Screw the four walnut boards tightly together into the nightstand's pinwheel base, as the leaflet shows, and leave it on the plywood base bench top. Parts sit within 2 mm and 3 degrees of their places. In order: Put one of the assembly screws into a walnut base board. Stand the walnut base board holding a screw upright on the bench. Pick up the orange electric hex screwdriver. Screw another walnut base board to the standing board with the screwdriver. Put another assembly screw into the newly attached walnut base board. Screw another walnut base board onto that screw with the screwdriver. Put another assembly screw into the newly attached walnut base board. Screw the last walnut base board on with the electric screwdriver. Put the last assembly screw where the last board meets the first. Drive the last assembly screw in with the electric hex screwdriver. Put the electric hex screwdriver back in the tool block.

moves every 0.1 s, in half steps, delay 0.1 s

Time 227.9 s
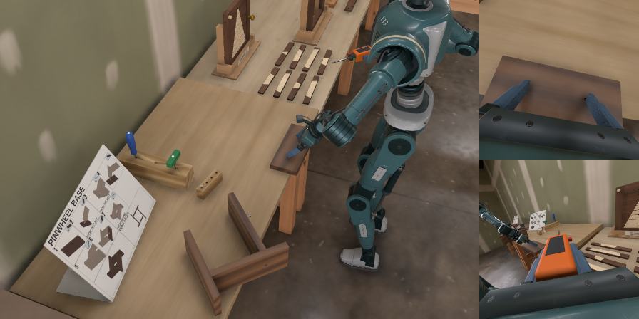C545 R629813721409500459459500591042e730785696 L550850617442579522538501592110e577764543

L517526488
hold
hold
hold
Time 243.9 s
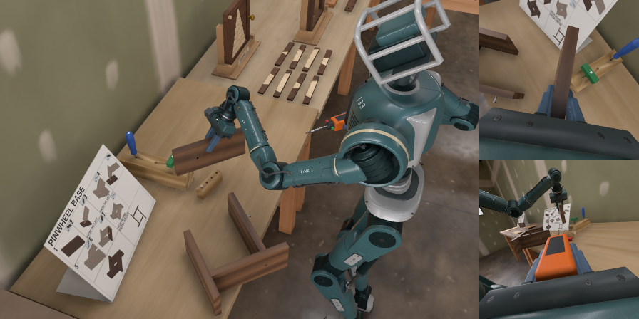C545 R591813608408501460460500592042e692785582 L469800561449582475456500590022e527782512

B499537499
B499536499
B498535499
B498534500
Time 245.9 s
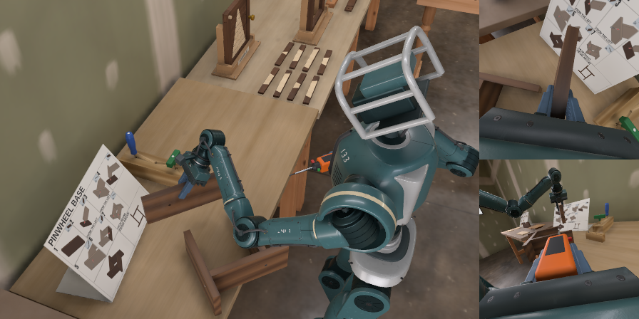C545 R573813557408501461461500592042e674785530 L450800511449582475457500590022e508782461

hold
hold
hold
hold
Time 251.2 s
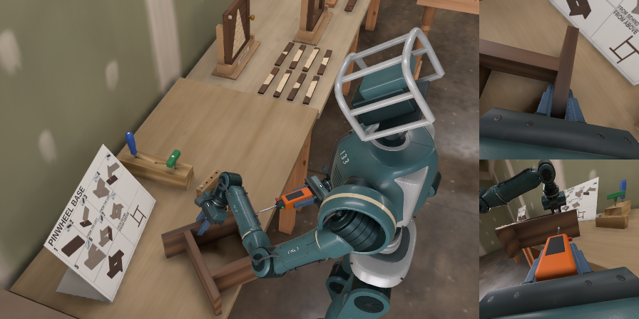C545 R543843541408500460460500592042e649807529 L462838504448582476458499591022e520800449

hold
hold
R496502499
R491504497
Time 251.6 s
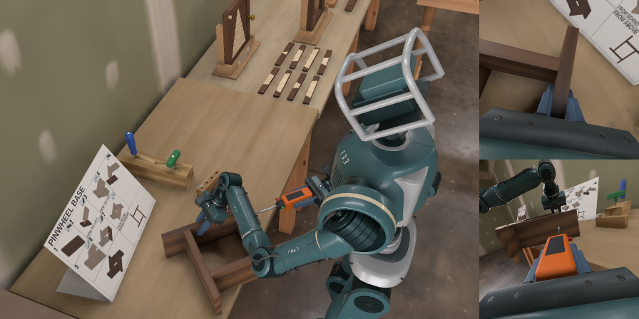C545 R543843541409500460460500591042e649807529 L462838504448582476458499591022e520800449

R486502496
R488498495
R490498495
R491498497500500500500
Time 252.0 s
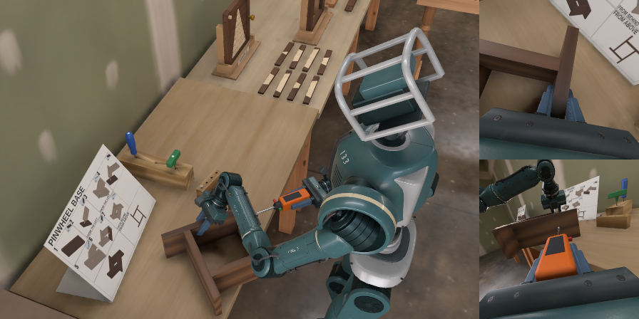C545 R540844540409500460460500591042e648808529 L462838504448582476458499591022e520800449

R491498497
R492498496
R492498496
R492498496
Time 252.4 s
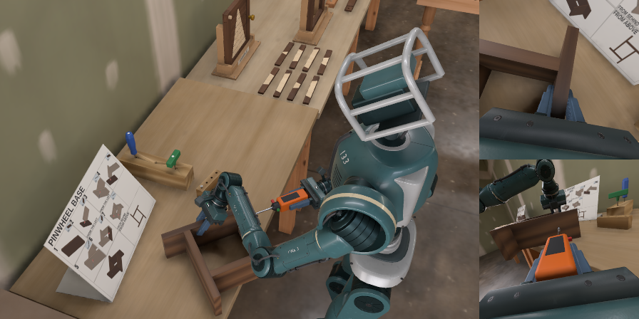C545 R539844539409500460460500591042e647808529 L462838504448582476458499591022e520800449

R488496495 L506508500
R485496492 L508508500501500497500
R482496491 L511508501
R485498492 L516508503503500497500
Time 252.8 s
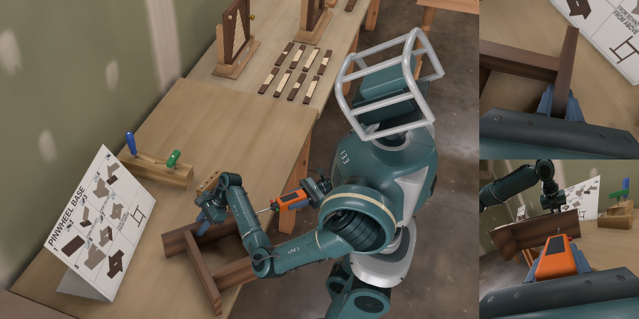C545 R538844539409500460460500591042e646809529 L462838504448582476458499591022e520800448

R482498491 L518508505
R478496490 L519508507
R477496488
L519508509
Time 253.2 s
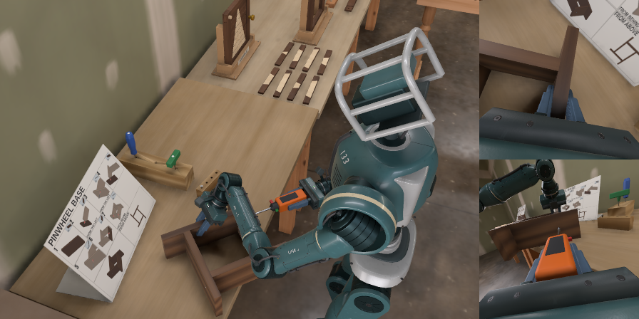C545 R537844539409500459459499591042e646809529 L462838504448582476457499590022e520800448

R477496488
R477496488
R477498488 L519508509505502496500
R477498488
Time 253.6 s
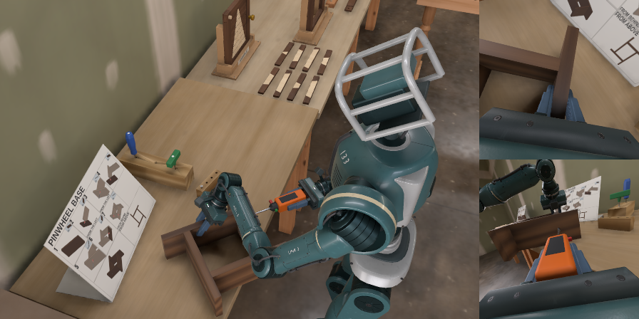C545 R537844539409500459459499591042e645809529 L462838504448582476457499590022e520800448

R477498488
R477498488
R476498489
hold
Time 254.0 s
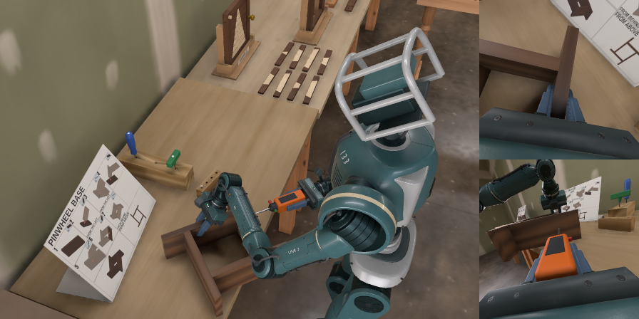C545 R536844538409499459459498591042e645809529 L462838504448582476457499590022e520800448

R476498489
hold
R477498488
R477498488
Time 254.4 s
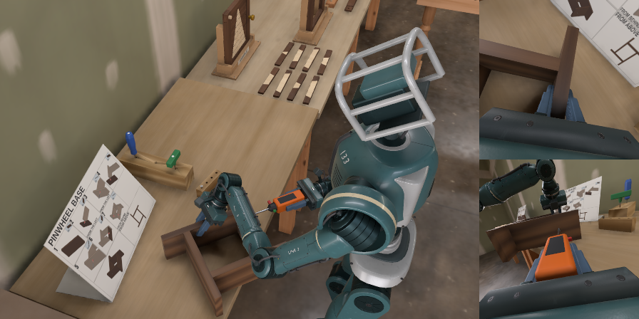C545 R536844538409499459459498591042e644809529 L461838504448582476457499590022e520800448

R476498489
R476498489
R476498489 L520508510506504498500
R477498488
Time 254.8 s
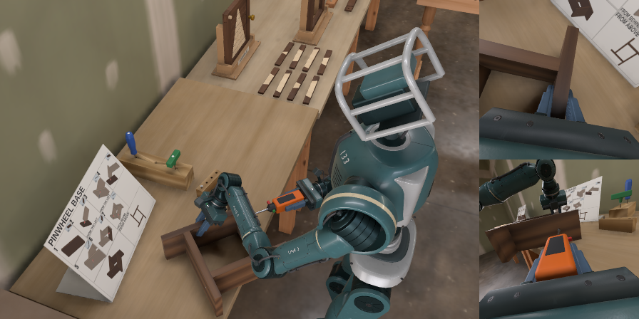C545 R535844538409499459459498591042e644810529 L461838503448582476456499590022e520800448

R477498488
hold
hold
hold
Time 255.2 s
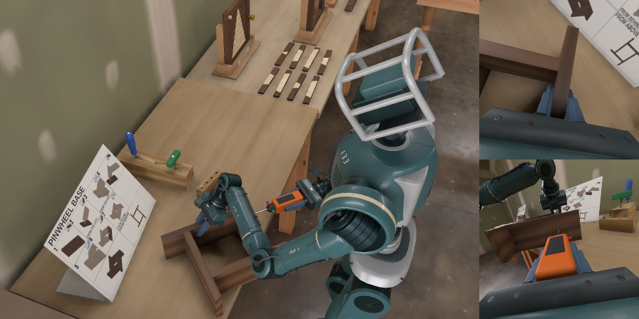C545 R534844538409499459459497591042e644810529 L461838503448582476457499590022e520800448

R480498490
R480498490
R480498490
R478498490
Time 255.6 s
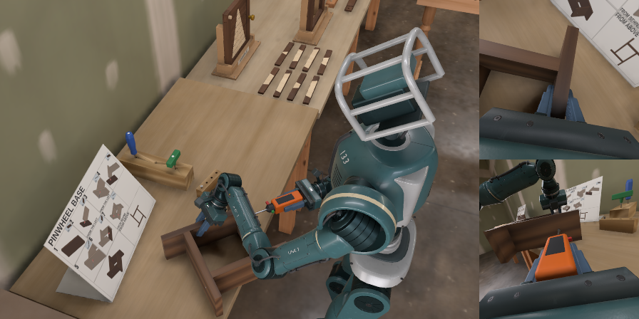C545 R534844537409500459459497591042e643810529 L461838503448582476457499590022e520800448

hold
R478498490 L520508510508504498500
hold
R477498488
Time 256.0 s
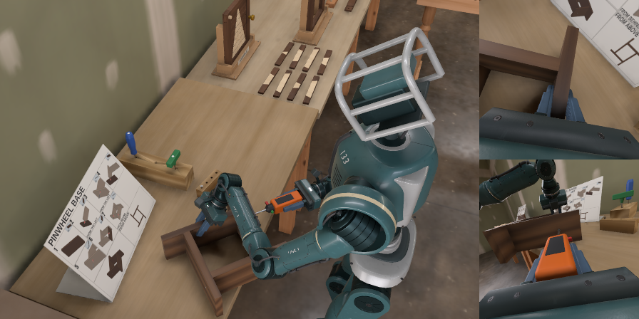C545 R533844537409500459459497591042e643810529 L461838503448582476457498590022e520800448

hold
R477498488
R477498488
R476498489
